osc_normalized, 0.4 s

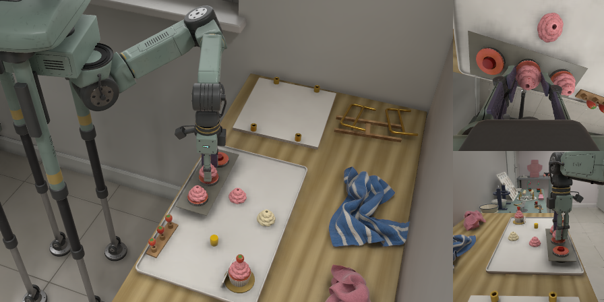R 585 -166 891, 0 0 -100, 7 -100 0, 46. Camera 783 -1217 1940, -10 73 -68, 99 14 0

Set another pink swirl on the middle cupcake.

[0.005, 0.001, -0.049, 0.000, 0.000, 0.000, 0.25]
